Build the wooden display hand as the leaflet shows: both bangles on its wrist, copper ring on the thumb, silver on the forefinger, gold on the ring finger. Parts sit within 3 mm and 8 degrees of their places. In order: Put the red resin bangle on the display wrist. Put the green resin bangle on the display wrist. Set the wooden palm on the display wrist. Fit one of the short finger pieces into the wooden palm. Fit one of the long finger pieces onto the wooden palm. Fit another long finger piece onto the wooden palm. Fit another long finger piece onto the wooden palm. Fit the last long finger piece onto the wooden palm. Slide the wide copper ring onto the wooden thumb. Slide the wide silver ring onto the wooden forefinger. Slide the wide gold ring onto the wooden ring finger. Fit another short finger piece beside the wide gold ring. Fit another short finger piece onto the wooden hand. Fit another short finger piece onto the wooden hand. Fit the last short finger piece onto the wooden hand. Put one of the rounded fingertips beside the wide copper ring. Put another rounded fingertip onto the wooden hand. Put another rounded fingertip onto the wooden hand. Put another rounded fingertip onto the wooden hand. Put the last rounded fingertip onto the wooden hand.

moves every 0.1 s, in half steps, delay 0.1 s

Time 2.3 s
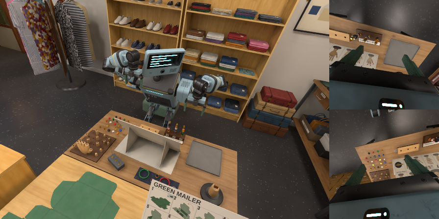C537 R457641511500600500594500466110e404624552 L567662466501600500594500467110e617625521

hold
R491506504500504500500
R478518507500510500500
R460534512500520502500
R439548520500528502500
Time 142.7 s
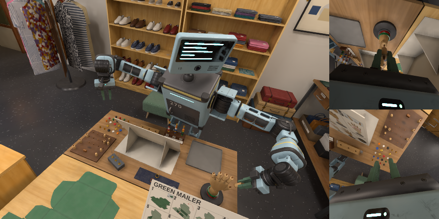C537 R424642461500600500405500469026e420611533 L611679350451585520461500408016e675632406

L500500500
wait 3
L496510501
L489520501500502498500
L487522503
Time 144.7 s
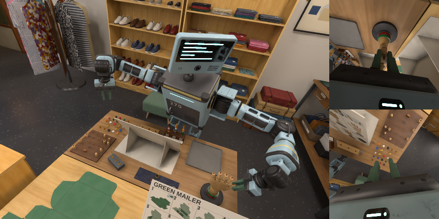C537 R424642461500600500405500469026e420611533 L607687351452585521460500408016e674632405

hold
hold
hold
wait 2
L509484496500500500505
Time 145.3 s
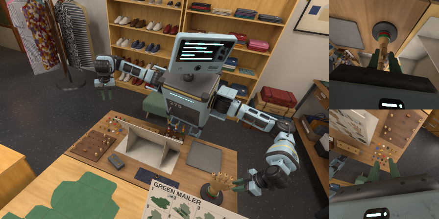C537 R424642461500600500405500469026e420611533 L607687351452585521460500408026e674632405

L518466492
L528446489499500498500
L526432486497502495500
L500420492495504495500
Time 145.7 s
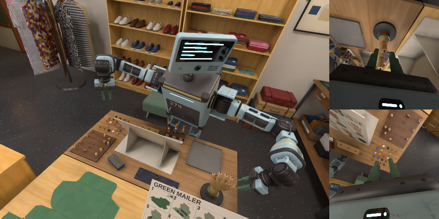C537 R424642460500600500405500469026e420611533 L611678349453586521460500408031e674632405

L467420500496506493500
L433438510496506493500
L411460518496506493500
L401478524494506492500
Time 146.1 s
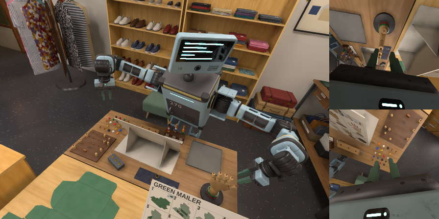C537 R424642461500600500405500469026e420611533 L602663350458589519456499410031e671629401

L399488524494506492500e459482460
L399498524496506493500e453480459
L399504524496506493500
L400512526496506493500
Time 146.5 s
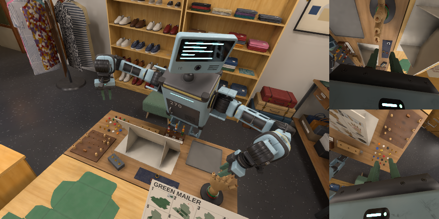C537 R424642461500600500405500469026e420611533 L580661355465592517452498412031e661626392

L401516524493504494500
L401524524495504495500e431488462
L403528523496506493500
L403534523496506493500
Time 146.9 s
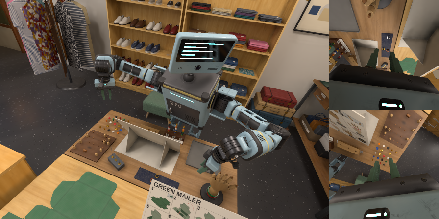C537 R424641461500600500405500469026e420611533 L558665360471594515449498414031e647624383

L405542523496506493500
L410546522496506493500
L412548521495506495500e410500479
L412554521493506494500
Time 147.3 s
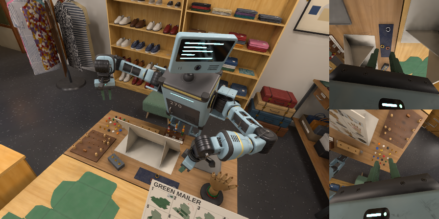C537 R424642460500600500405500469026e420611534 L538674365477596513445498417031e628624376

L415556519494506492500
L418562520496506493500
L425568520496506493500
L431576519496506493500
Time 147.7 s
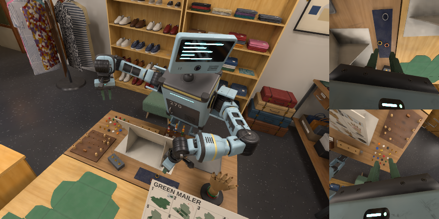C537 R423642461500600500405500469026e420611533 L520688369484598511440499420031e607627374

L436580517496506493500e421532511
L449588514496504493500e426534514
L462588511496504493500
L477576509497504495500
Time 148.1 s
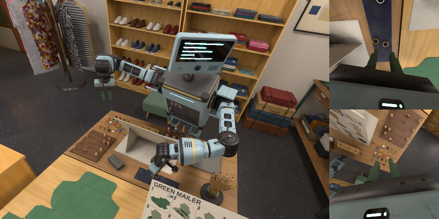C537 R423641461500600500405500469026e420611533 L507706373490599508437500422031e589634376

L491556504
L498528501
L500508500
hold
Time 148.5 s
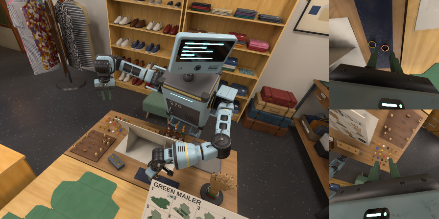C537 R424642460500600500405500469026e420611533 L505715374492599507436501423031e584641378

hold
hold
L500514498
L499530498498502500500
L499536498
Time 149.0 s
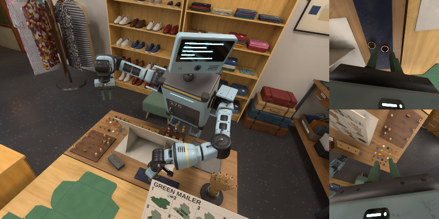C537 R424642461500600500405500469026e420611533 L505718373492599507436500423031e584641378

L499530498500500500500
L500520500
hold
hold
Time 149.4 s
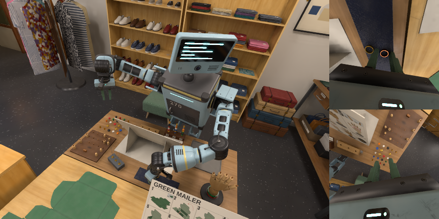C537 R424642460500600500405500469026e420611533 L505723373492599507435500424031e582645379

L500500498500500500469
hold
hold
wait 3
L502478499500498502500e508482494
